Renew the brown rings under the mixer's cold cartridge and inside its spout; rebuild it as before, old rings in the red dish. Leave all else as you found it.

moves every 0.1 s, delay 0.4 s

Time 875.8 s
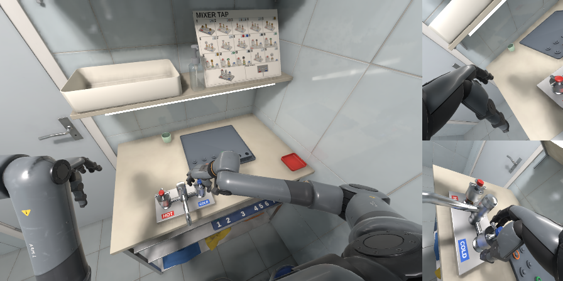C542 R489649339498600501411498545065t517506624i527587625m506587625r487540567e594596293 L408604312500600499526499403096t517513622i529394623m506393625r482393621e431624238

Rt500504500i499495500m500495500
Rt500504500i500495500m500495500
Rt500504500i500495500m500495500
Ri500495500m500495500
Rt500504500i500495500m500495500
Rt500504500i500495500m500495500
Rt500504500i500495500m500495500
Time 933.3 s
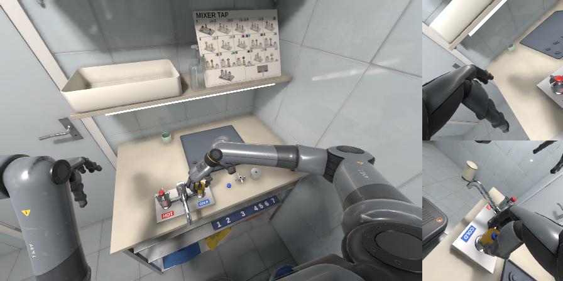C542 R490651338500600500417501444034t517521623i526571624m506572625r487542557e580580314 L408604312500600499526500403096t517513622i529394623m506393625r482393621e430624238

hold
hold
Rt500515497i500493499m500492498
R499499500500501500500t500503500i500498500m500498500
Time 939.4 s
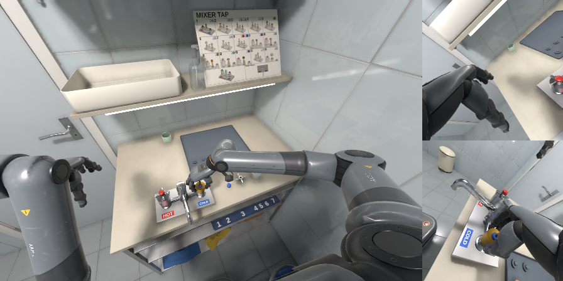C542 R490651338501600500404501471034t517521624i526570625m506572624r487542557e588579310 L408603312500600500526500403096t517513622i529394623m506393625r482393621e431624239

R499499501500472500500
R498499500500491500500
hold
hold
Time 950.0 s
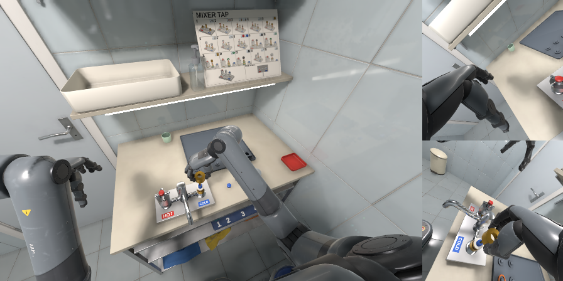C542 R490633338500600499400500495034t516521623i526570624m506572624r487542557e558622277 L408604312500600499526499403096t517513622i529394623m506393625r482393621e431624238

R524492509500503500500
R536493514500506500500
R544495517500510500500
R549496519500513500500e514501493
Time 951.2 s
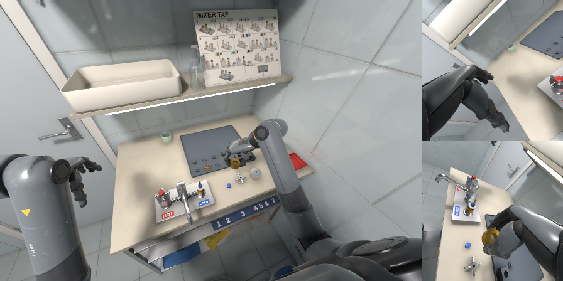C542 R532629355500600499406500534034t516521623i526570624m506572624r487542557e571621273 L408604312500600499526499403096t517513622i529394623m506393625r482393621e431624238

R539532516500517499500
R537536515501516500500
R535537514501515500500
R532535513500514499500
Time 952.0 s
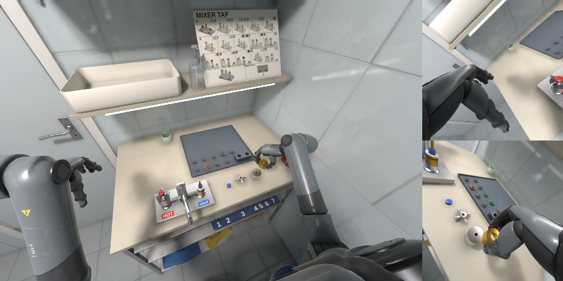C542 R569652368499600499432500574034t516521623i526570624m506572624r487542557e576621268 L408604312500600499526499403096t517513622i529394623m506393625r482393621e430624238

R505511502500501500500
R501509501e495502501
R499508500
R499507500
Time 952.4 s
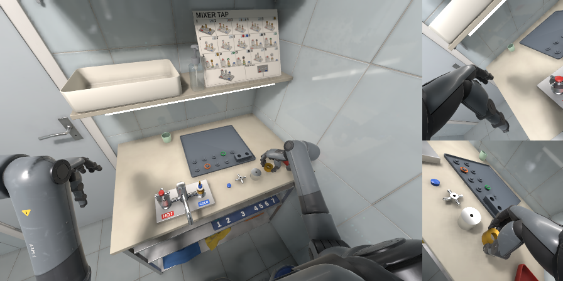C542 R577662371499600499437500578034t516521623i526570624m506572624r487542557e577621269 L408604312500600499526499403096t517513622i529394623m506393625r482393621e430624238

R500506500
R500503500
hold
hold
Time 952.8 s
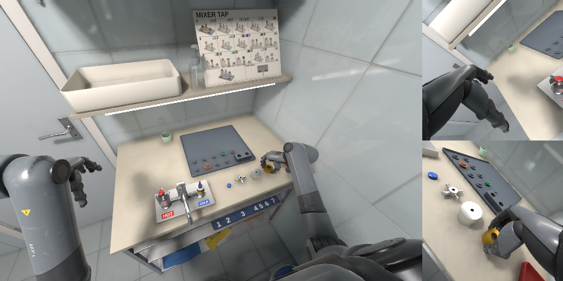C542 R577666372500600499438500578034t516521623i526570624m506572624r487542557e575621270 L408604312500600499526499403096t517513622i529394623m506393625r482393621e431624238

hold
R500500499
Rt501512498i500494499m500493498
R500500500t500499500i500499500m500499500
Ri500501500m500501500
Rt500499500i500502500m500502500
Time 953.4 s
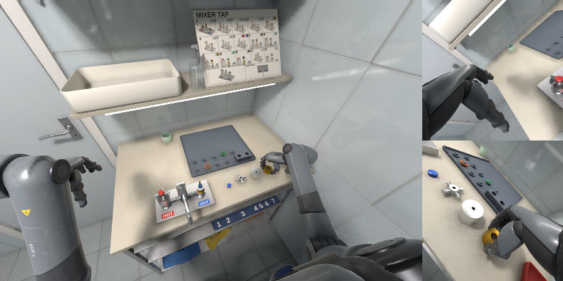C542 R577667372500600499438500578034t516521623i526570624m506572624r487542557e575621270 L408604312500600499526499403096t517513622i529394623m506393625r482393621e430624238

Rt500499500i500502500m500502500
Rt500498500i500503500m500503500
Rt500492500i501508500m500508500r500499504
Ri501509500r500498506
Rr500498506
Rt501499500r500499505
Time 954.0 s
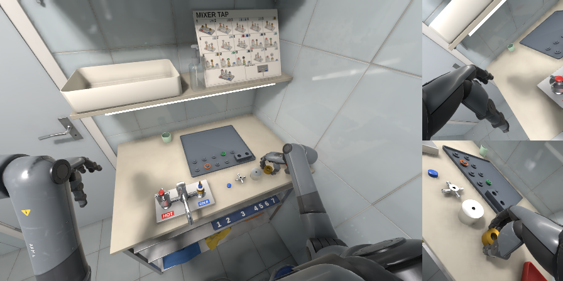C542 R577667372500600499438500578040t516518624i526573625m506575625r487542557e575621270 L408604312500600499526499403096t517513622i529394623m506393625r482393621e430624238

Rr500500504
hold
R500495500
R500486500
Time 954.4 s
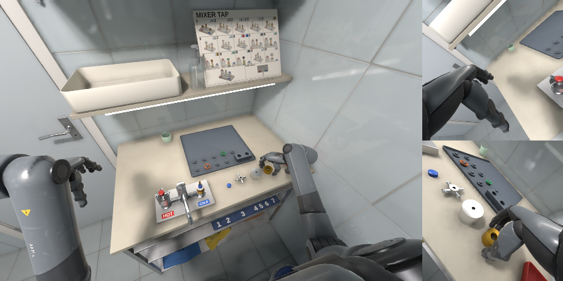C542 R577667372500600499438500578055t516511624i527582625m506583625r487540563e575621270 L408604312500600499526499403096t517513622i529394623m506393625r482393621e430624238

R497480498
R491479496
R481480492
R469482488500502500500
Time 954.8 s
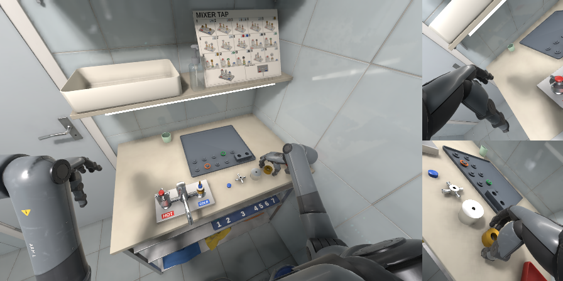C542 R577665372500600499438500578055t517511624i527582625m506583625r487540566e576621270 L408604312500600499526499403096t517513622i529394623m506393625r482393621e430624238

R460484484500503500500
R455485482501504500500
R453486481501505501500e489506480
R453486482500505501500e493504482
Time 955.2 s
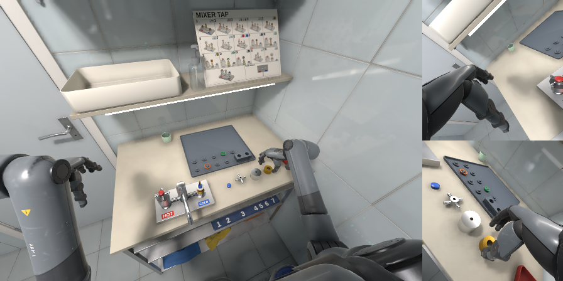C542 R571656370500600500438500579055t517511624i527582625m506583625r487540566e573623266 L408604312500600499526499403096t517513622i529394623m506393625r482393621e430624238

R454487482500504500500e499502486
R453487481500504501500e498501488
R453487481500504501500e500500491
R452486482500505501500e497501495
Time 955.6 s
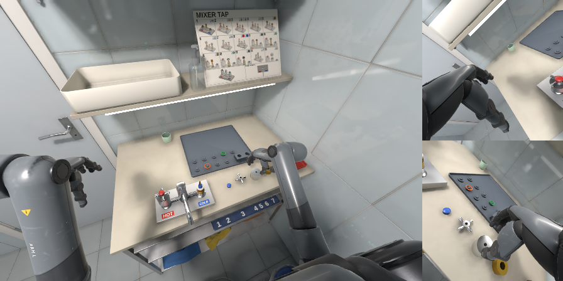C542 R551650362499600501444499583055t517511624i527582625m506583625r487540566e568626258 L408604312500600499526499403096t517513622i529394623m506393625r482393621e431624238

R453487482500505501500e500501500
R453487481500504501500e494502501
R453487482501504500500e492501505
R453486482501505500500e492500509
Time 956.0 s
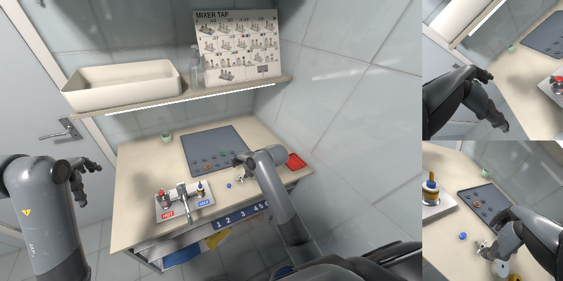C542 R531644354499600502449498586055t517511624i527582625m506583625r487540566e567626254 L408604312500600499526499403096t517513622i529394623m506393625r482393621e431624238

R456487482500504501500e492500513
R460489484500503501500e493500516
R466492487e490500513
R472496489e491499510
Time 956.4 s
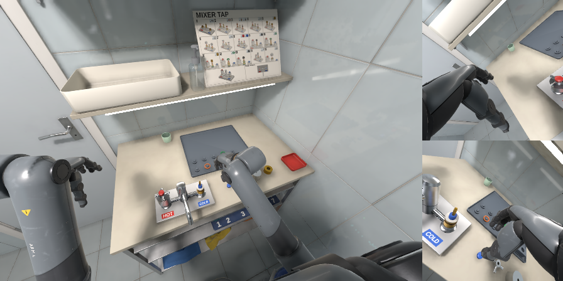C542 R509638346499600503456497590055t517511624i527582625m506583625r487540566e565626256 L408604312500600499526499403096t517513622i529394623m506393625r482393621e430624238

R480498492e496499509
Re500499505
R499500499
hold
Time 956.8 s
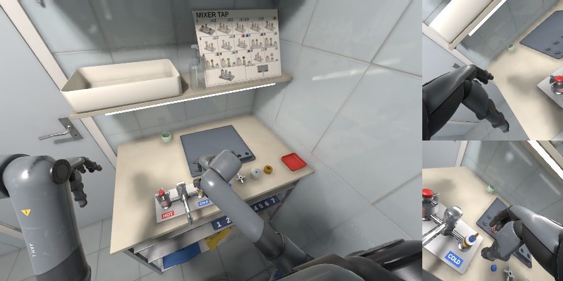C542 R493634340499600504460496591055t517511624i527582625m506583625r487540566e561626261 L408604312500600499526499403096t517513622i529394623m506393625r482393621e431624238

R500501500500501500500
R500500500
hold
R500503500t500505500i500495500m500495500
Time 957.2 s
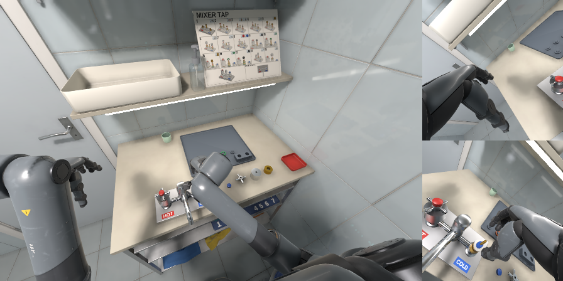C542 R489633339498600504459496591055t517511624i527582625m506583625r487540566e561626263 L408604312500600499526499403096t517513622i529394623m506393625r482393621e431624238

R501509500
R501512499t500505500i500495500m500495500
R500513499t500504500i500495500m500495500
R500513500t500504500i500495500m500495500
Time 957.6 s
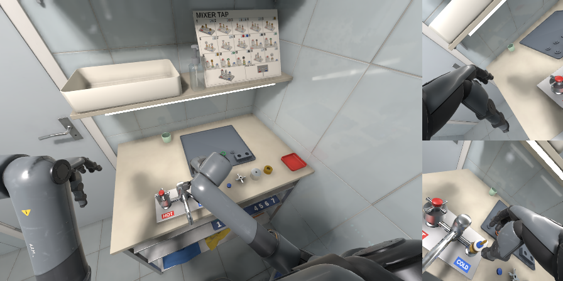C542 R489634339498600504460496592054t517511624i527582625m506583625r487540566e561626263 L408604312500600499526499403096t517513622i529394623m506393625r482393621e431624238

R500513500t500504500
R500513500t500505499i500498500m500497499
R500513500t500501500m500499500
R500512500
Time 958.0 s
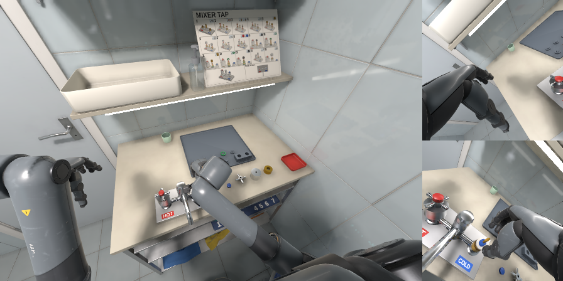C542 R489639338499600504460496592041t517517624i526575625m506576625r487540566e562626260 L408604312500600499526499403096t517513622i529394623m506393625r482393621e430624238

R500509500i500501500
R500507500
R500505500
R500503500
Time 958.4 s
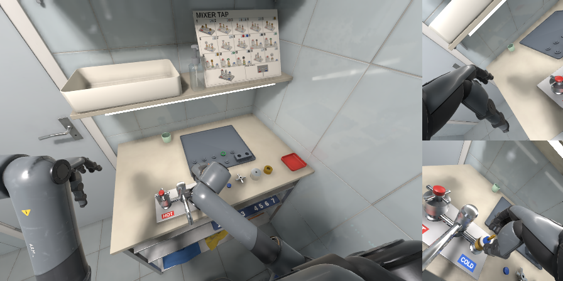C542 R489645338499600504460496592035t517521623i526572625m506572624r487540566e563626258 L408604312500600499526499403096t517513622i529394623m506393625r482393621e430624238

hold
hold
hold
hold
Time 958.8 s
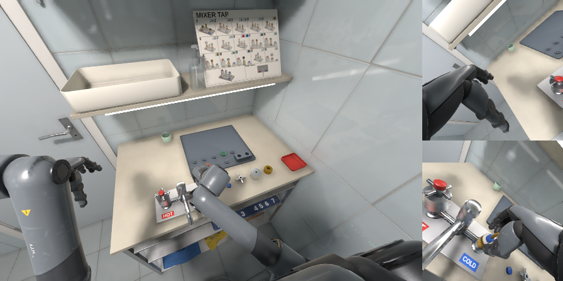C542 R489648338499600504460496592036t517520624i526573625m506573625r487540566e564626258 L408604312500600499526499403096t517513622i529394623m506393625r482393621e431624238

Rt500503500i500498500m500497500
Rt500505500i500495500m500495500
Rt500505500m500495500
Rt500505500i500495500m500495500
Rt500504500i500495500m500495500
Rt500504500i500495500m500495500
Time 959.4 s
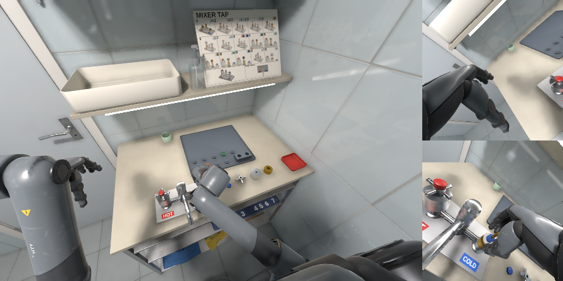C542 R489648338499600504460496592031t517523624i526571625m506570625r487540566e564626258 L408604312500600499526499403096t517513622i529394623m506393625r482393621e431624238

Rt500504500i500495500m500495500
Rt500504500i500495500m500495500
Rt500505500i500495500m500495500
Rt499500500i500495500m500495500
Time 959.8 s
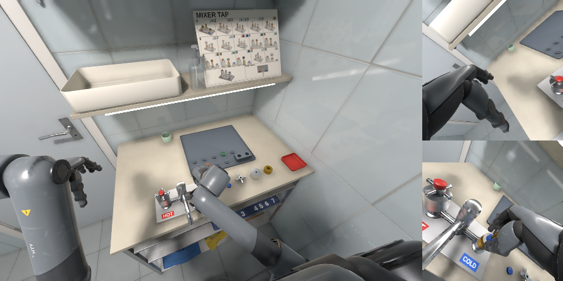C542 R489648338499600504460496592020t517528624i525565625m506564625r487540566e564626258 L408604312500600499526499403096t517513622i529394623m506393625r482393621e431624238

Ri500495500m500499500
Rt500502499i500498500m500498499
Rt502517495i500494497m500492496r500500499
Rt503528490i499489495m500487494r500500497
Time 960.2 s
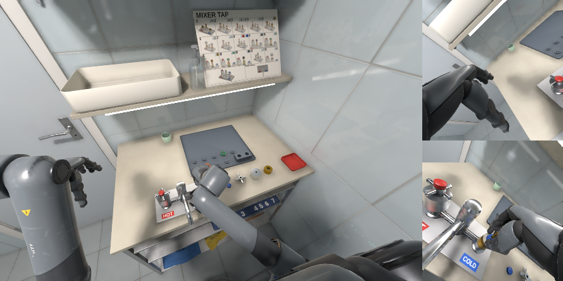C542 R489648338499600504460496592012t517531624i525559625m506559625r487540566e564626258 L408604312500600499526499403096t517513622i529394623m506393625r482393621e430624238

Rt503529489i499488495m500487493
R500498500m500487493r500500497
R500496501r500500497
R500494501t503528488i499487494m500486492r500500497
R500491500500500501500t504532486i499485494m500484492r500500497
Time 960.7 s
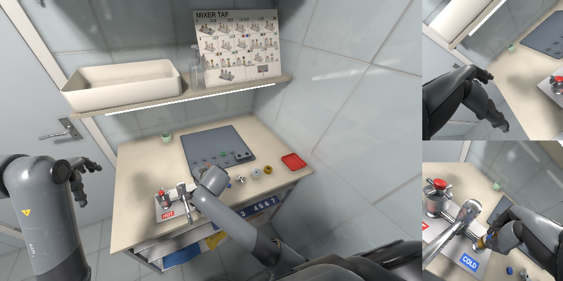C542 R489648338499600504460496592008t517533623i524557624m506558625r487540564e564626258 L408604312500600499526499403096t517513622i529394623m506393625r482393621e430624238

R500490500t505535483i499483492m500482490r500500497
R500490500t505536482i499482492m500481490
R500488500r500501498
R500487500
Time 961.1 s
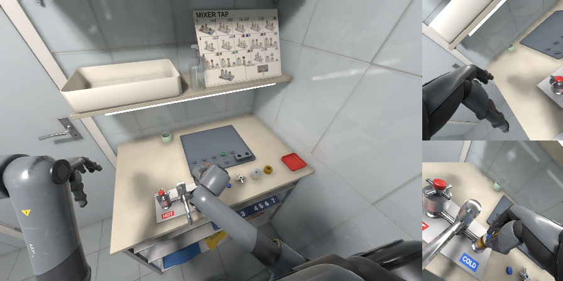C542 R489647338499600503460496592008t517533623i524557624m506558625r487540561e564626258 L408604312500600499526499403096t517513622i529394623m506393625r482393621e431624238

R501484501
R504483503m500481489r500501499
R512489511
R520497521
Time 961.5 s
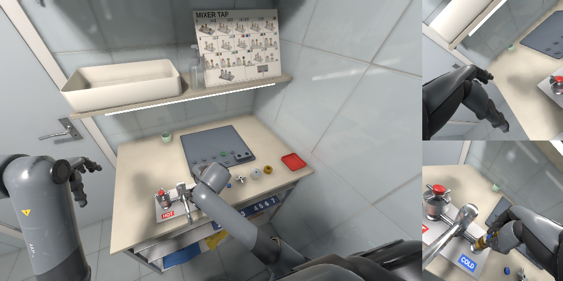C542 R489643338498600503460496592007t517534623i524558624m506558625r487541558e563626259 L408604312500600499526499403096t517513622i529394623m506393625r482393621e431624238

R527503529
R532505534
R533506536
R534508537
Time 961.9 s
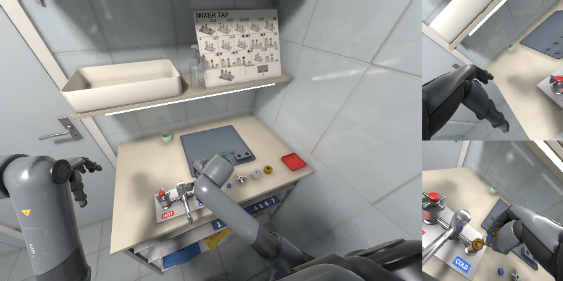C542 R493637342498600504460496592007t517534623i524558624m506558625r487542557e563626263 L408604312500600499526499403096t517513622i529394623m506393625r482393621e431624238

R534508537
R534507536
R534507536
R534507537
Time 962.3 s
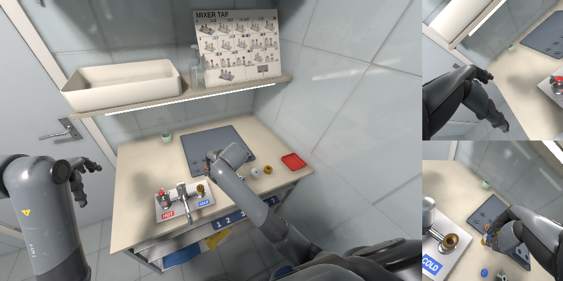C542 R506640357498600503460496592007t517534623i524558624m506558625r487542557e569623268 L408604312500600499526499403096t517513622i529394623m506393625r482393621e430624238

R533507537
R533507535
R531506532
R527506529
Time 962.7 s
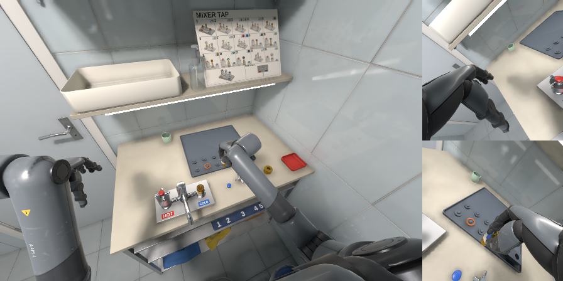C542 R522643373498600503460496592007t517534623i524558624m506558625r487542557e573620275 L408604312500600499526499403096t517513622i529394623m506393625r482393621e431624238

R521507524
R516508517
R508505509
hold
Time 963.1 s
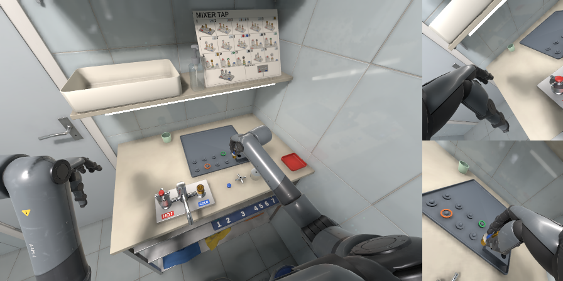C542 R536647388498600503460496592007t517534623i524558624m506558625r487542557e576615283 L408604312500600499526499403096t517513622i529394623m506393625r482393621e430624238

hold
R500499499
hold
hold
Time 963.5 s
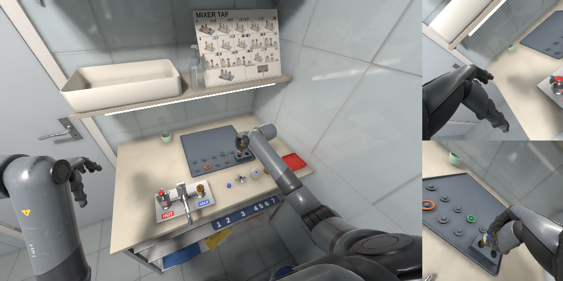C542 R541649394498600503460496592007t517534623i524558624m506558625r487542557e576613286 L408604312500600499526499403096t517513622i529394623m506393625r482393621e430624238

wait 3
R501507498502500500500
R502513497503500501500
R501511498502500501500
R501505500
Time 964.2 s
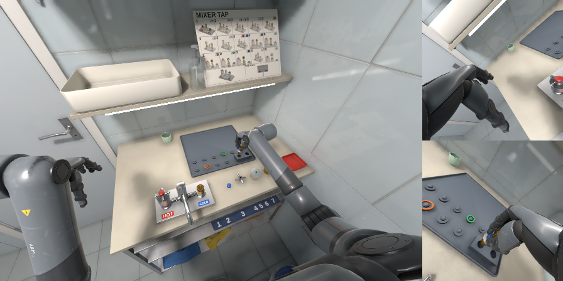C542 R542649394498600503460496592007t517534623i524558624m506558625r487542557e576613286 L408604312500600499526499403096t517513622i529394623m506393625r482393621e430624238

R500502500
R499502500
R499502499
R500501499
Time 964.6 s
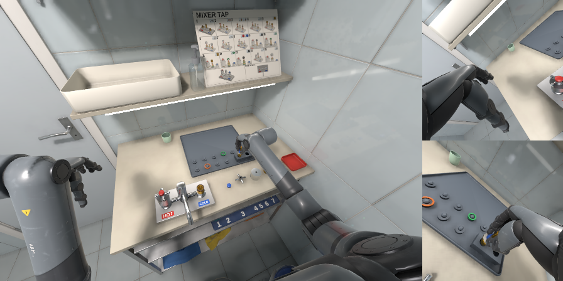C542 R542653394497600506460493592007t517534623i524558624m506558625r487542557e576615284 L408604312500600499526499403096t517513622i529394623m506393625r482393621e430624238

R501502499
R500503500
hold
R500500500
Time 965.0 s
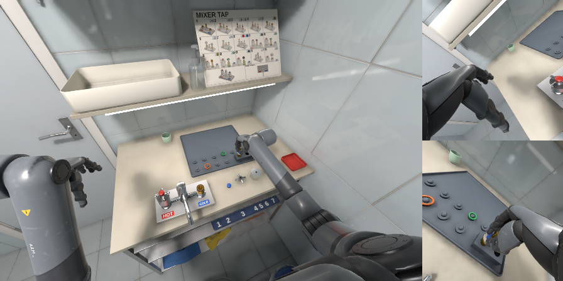C542 R542654393497600506460493592007t517534623i524558624m506558625r487542557e576615283 L408604312500600499526499403096t517513622i529394623m506393625r482393621e431624238

hold
hold
R500503500
R500506500t505534484m500480489r500501500
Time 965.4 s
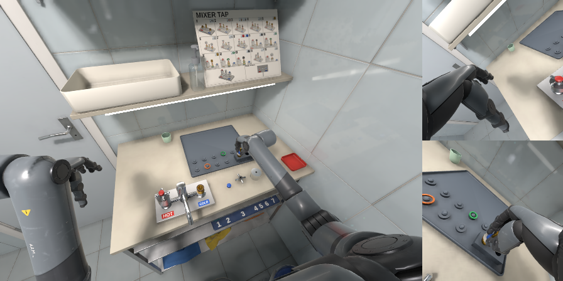C542 R542655393497600506460493592007t517534623i524558624m506558625r487542557e576615283 L408604312500600499526499403096t517513622i529394623m506393625r482393621e431624238

R500507500
R500506500
R500505500
R500505500
hold
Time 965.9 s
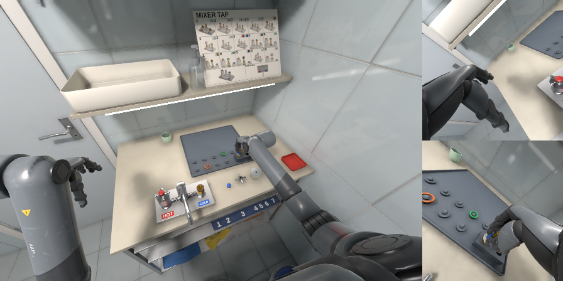C542 R542657394497600506460493592007t517534623i524558624m506558625r486543557e576615283 L408604312500600499526499403096t517513622i529394623m506393625r482393621e431624238

hold
hold
Rt504527489i499486494m500485492
Rt501509497i500495498m500495497
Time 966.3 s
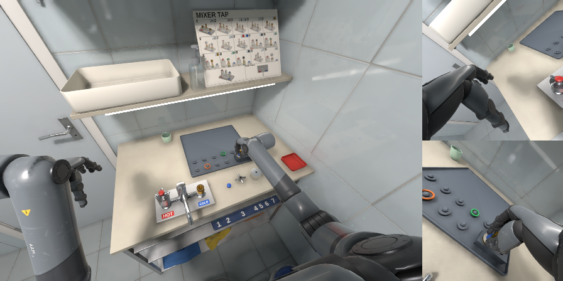C542 R542659394497600506460493591007t517534623i524558624m506558625r486543557e575615283 L408604312500600499526499403096t517513622i529394623m506393625r482393621e430624238

Rt500499500i500501500m500501500
Rt500499500i500501500m500501500
Rt500499500i500502500m500501500
Rt500498500i500502500m500502500
Rt500495500i501505500m500506500r500499501
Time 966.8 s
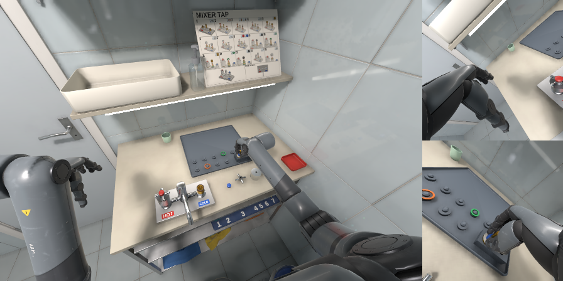C542 R542659394497600506460493592009t517533623i525558624m506559625r486543557e575615283 L408604312500600499526499403096t517513622i529394623m506393625r482393621e431624238

Rt500490500i501511500m500511499r500499505
Rt500493500i501508500m500508499r500497507
Rt500497500m500504500r500498507
Rr500499505
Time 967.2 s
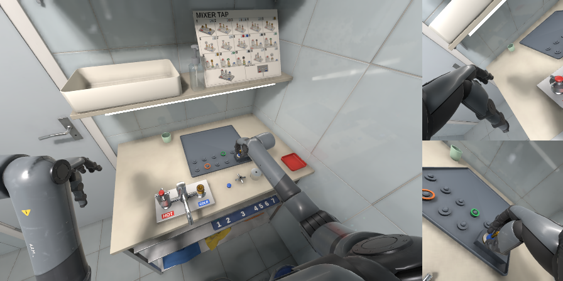C542 R542659394497600506460493592014t517530623i525561625m506561625r486543557e575615283 L408604312500600499526499403096t517513622i529394623m506393625r482393621e431624238

hold
R500498500
R500491499r500500501
R500482499
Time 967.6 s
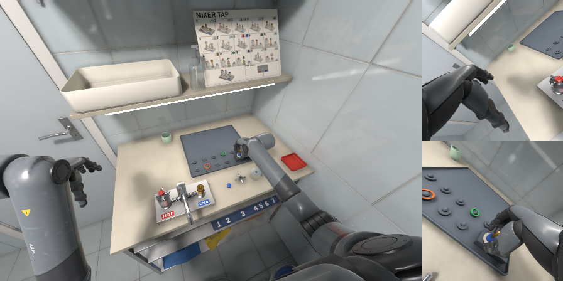C542 R542659394497600506460493592030t517523623i526570625m506570625r487540564e575615283 L408604312500600499526499403096t517513622i529394623m506393625r482393621e430624238

R500478500
R499478499
R495479495
R490481489
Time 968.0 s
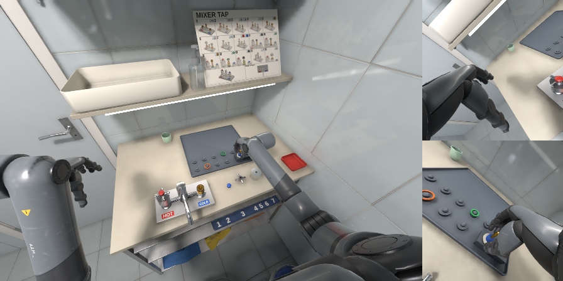C542 R542657393497600506460493592030t517523624i526570625m506570625r487540566e576615283 L408604312500600499526499403096t517513622i529394623m506393625r482393621e430624238

R481485479
R472488470
R466490464499500499500
R464491461
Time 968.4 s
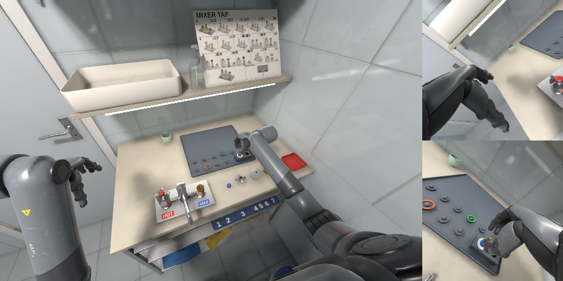C542 R541647392497600506460493592030t517523624i526570625m506570625r487540567e577615283 L408604312500600499526499403096t517513622i529394623m506393625r482393621e430624238

R463494461
R463497461498500500500
R463499461
R464501461498499500500
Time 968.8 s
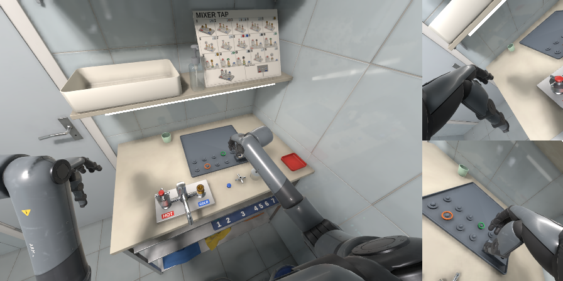C542 R528642379498600506460494592030t517523624i526570625m506570625r487540567e575619275 L408604312500600499526499403096t517513622i529394623m506393625r482393621e430624238

R463502461
R463503461499500499500
R466504464499500499500
R470504468
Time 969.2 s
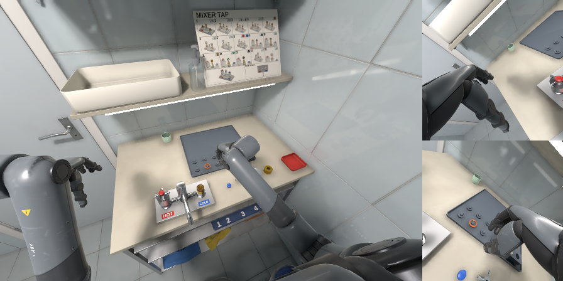C542 R511641362498600505461495592030t517523624i526570625m506570625r487540567e569623267 L408604312500600499526499403096t517513622i529394623m506393625r482393621e430624238

R476506474499500500500
R482507480
R490505489
Re501500502
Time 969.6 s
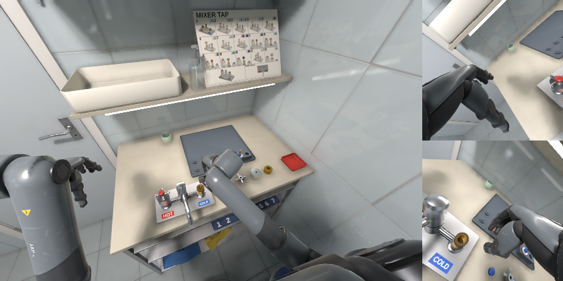C542 R496642345499600504460496592030t517523624i526570625m506570625r487540567e564626261 L408604312500600499526499403096t517513622i529394623m506393625r482393621e431624238

hold
hold
R500502500t500497500i500503500m500503500
R500505500499499500500t500493500i501508500m500507500
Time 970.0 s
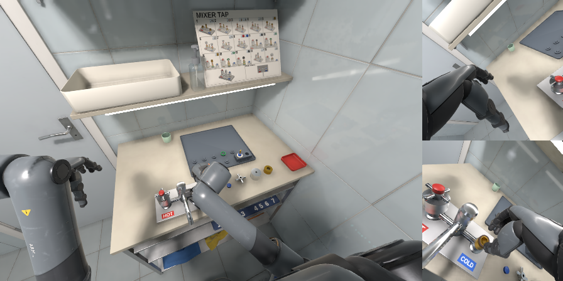C542 R489644338499600503460497592030t517523624i526570625m506570625r487540567e562627258 L408604312500600499526499403096t517513622i529394623m506393625r482393621e431624238

R500507500t500493500
R501507501
R501510500i500501500
R500511500
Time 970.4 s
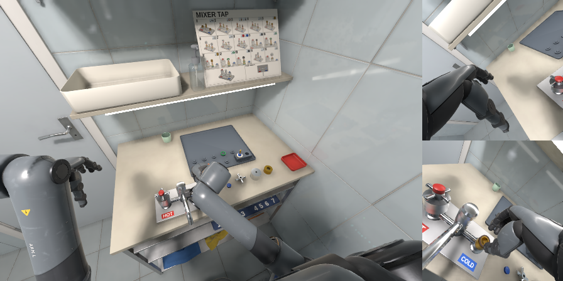C542 R489645338499600503460497592033t517522624i526572625m506572625r487540567e563626258 L408604312500600499526499403096t517513622i529394623m506393625r482393621e430624238

R500510500
R500508500
R500506500
R500504500
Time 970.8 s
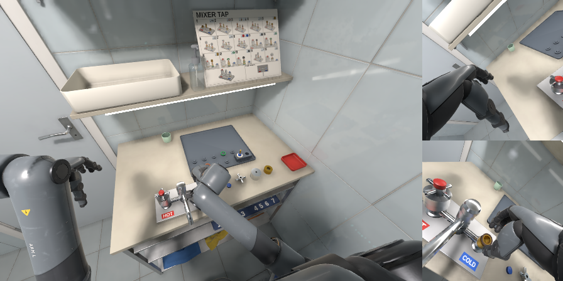C542 R490649338499600502459498591045t517516624i526578625m506577625r487540567e563626257 L408604312500600499526499403096t517513622i529394623m506393625r482393621e430624238

R500502500
hold
hold
Rt500505500i500495500m500495500
